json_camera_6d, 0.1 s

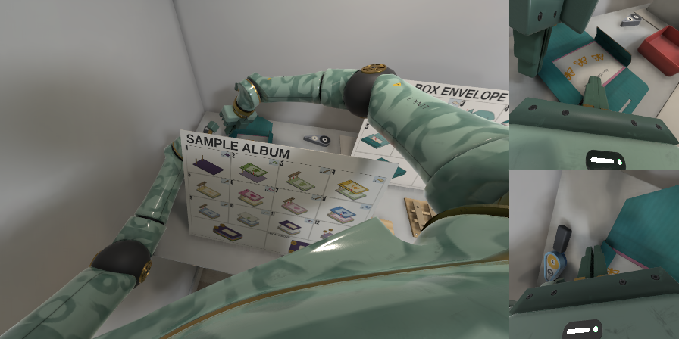R -96 -146 694, -45 37 82, 81 -22 54, 3. L -50 -67 661, 73 -10 68, 52 73 -45, 0. Base. Camera 543, 0 -53 -85
{"right": {"position": [-0.096, -0.146, 0.694], "rotation": [-0.384, -0.902, 0.198, 0.808, -0.225, 0.544], "gripper": 0.003}, "left": {"position": [-0.050, -0.067, 0.661], "rotation": [0.449, -0.679, -0.581, 0.518, 0.728, -0.450], "gripper": 0.000}, "base": [0.000, 0.000, 0.000]}

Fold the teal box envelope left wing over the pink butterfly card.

{"right": {"position": [-0.094, -0.161, 0.674], "rotation": [-0.365, -0.905, 0.219, 0.825, -0.206, 0.526], "gripper": 0.015}, "left": {"position": [-0.051, -0.058, 0.672], "rotation": [0.468, -0.687, -0.556, 0.519, 0.722, -0.457], "gripper": 0.000}, "base": [0.000, 0.000, 0.000]}
